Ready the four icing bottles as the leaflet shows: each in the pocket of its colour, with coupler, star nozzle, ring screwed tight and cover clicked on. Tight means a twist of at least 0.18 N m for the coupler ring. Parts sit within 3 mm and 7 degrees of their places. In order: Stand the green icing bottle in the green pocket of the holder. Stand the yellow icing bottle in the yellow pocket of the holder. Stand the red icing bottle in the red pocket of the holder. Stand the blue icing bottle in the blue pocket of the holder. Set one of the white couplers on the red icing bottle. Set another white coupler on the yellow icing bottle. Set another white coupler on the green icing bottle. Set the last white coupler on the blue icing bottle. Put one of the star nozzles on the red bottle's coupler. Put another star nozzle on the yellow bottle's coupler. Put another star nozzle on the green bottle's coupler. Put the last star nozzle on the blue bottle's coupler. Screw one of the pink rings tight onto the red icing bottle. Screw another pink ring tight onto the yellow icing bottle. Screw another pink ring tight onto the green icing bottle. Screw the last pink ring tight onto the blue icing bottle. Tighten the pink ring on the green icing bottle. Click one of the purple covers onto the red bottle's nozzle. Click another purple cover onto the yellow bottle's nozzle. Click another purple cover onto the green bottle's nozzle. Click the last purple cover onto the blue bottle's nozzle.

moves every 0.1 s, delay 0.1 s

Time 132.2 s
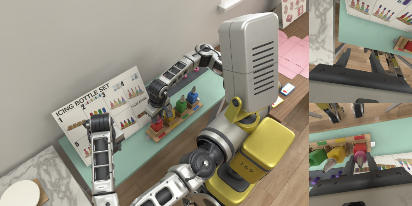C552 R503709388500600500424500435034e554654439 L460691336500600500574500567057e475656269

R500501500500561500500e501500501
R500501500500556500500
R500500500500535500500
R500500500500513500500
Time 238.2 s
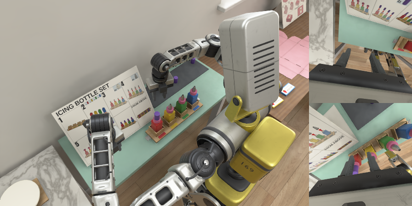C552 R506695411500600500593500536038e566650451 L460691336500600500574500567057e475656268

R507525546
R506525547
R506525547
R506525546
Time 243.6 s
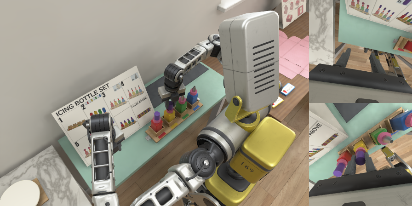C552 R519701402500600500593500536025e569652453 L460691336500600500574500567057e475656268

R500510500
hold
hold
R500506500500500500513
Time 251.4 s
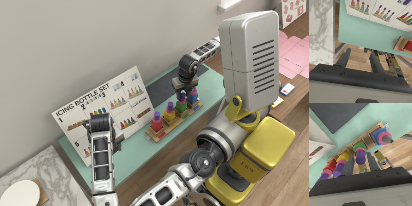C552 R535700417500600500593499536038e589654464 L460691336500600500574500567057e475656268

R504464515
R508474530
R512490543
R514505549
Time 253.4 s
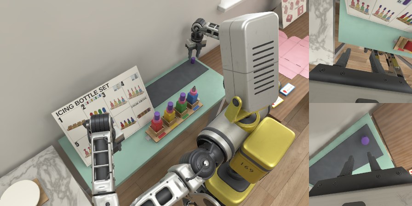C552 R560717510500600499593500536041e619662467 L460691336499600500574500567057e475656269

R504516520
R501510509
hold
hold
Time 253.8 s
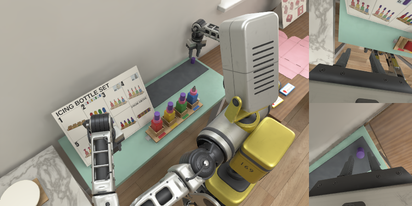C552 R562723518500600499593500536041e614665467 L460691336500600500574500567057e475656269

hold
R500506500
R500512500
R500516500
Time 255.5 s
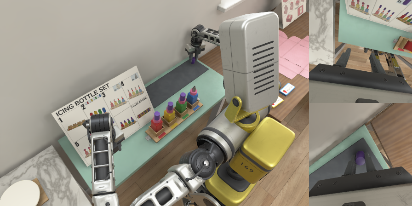C552 R562731517500600500593500536025e613668467 L460691336500600500574500567057e475656269

R498477481
R496475467e525487498
R494475458
R493477453
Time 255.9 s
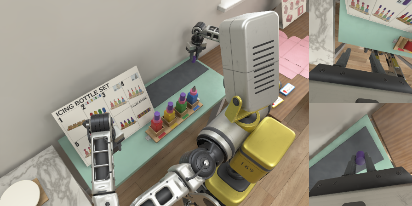C552 R561720508500600501593500536025e619664467 L460690336500600500574500567057e475656269

R493478451
R493478451
R493478451
R492478451
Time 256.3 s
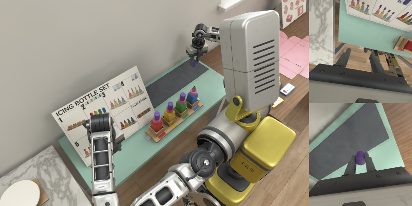C552 R558711487500600501593500536025e627661466 L460691336500600500574500567057e475655268

R493478450
R493478451
R493478451e492489501
R492478451
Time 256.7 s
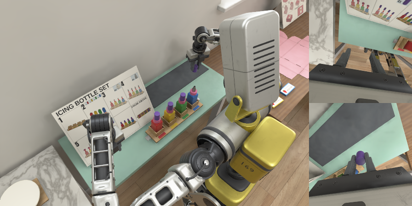C552 R555701466500600501593500536025e627658466 L460691336500600500574500567057e475655268

R492478450
R492479450
R492482451
R493487454
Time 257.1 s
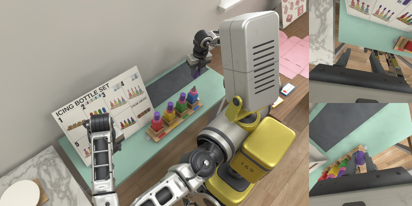C552 R552692444500600501593500536025e620654467 L460690336499600500574500567057e475656269

R495497465
R497507477
R498508489
R499503497
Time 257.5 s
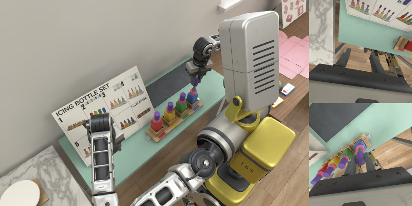C552 R551692431501600500593499536025e611652467 L460691336499600500574500567057e475656269

hold
hold
R500508501
R500515501
R500518501
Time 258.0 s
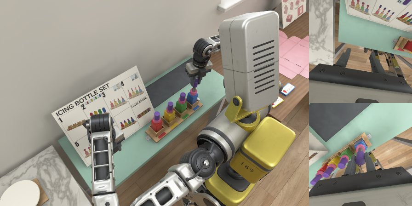C552 R550693431500600500593500536025e611652467 L460691336500600500574500567057e475656268

R500518500
R500515499
R500511500
R500510500e502500500
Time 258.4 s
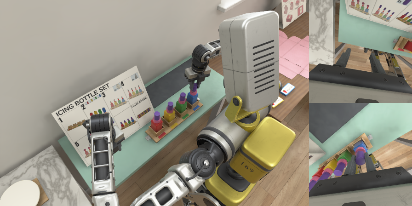C552 R550701431500600500593500536025e612656468 L460691336500600500574500567057e475656268

R500509500e502499500
R500510500500500500500e501503500
hold
hold
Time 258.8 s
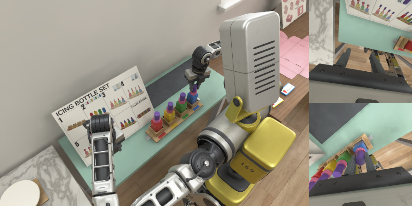C552 R550702431500600500593500536025e612656467 L460691336499600500574500567057e475656269

hold
R500505500500500500513
R500501500
R499491500
R501479501500498500522
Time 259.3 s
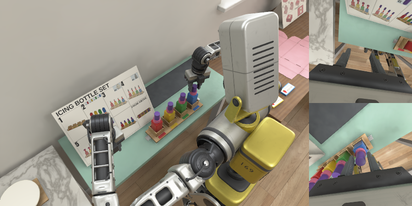C552 R550703431500600500593500536038e612656467 L460691336500600500574500567057e475656269

R506469507500485500500
R511462514500471500538
R517459520500460500500e522483497
R520461523500456500519e526481495
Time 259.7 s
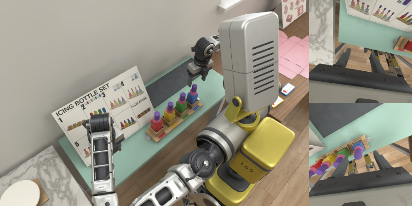C552 R553690434500600500583500555091e615652467 L460690336500600500574500567057e475656269

R517469521500463500500e524484495
R512478515500475499500e515488496
R506488508500487499500
R502497502
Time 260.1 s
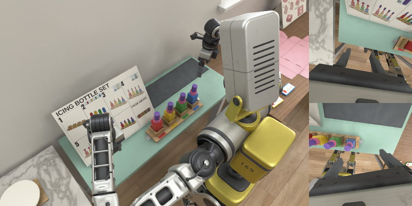C552 R560676443499600500544500590110e625645465 L460690336499600500574500567057e475656268

hold
hold
hold
R500500500
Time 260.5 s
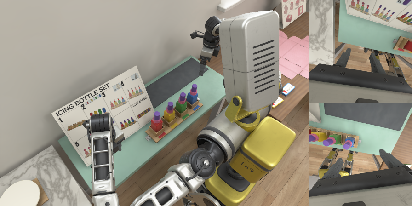C552 R560676443500600500540500591110e625645465 L460691336500600500574500567057e475656268

hold
hold
hold
hold
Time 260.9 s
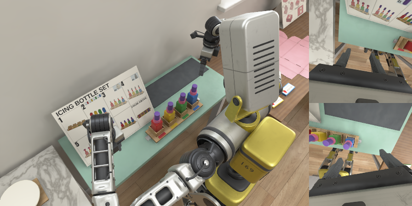C552 R560676443500600500541500591110e625645465 L460691336500600500574500567057e475656268

hold
hold
hold
hold
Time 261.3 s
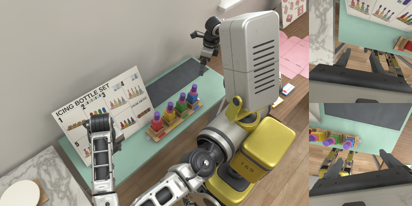C552 R560675443500600500541500591110e625645465 L460691336500600500574500567057e475656268

done
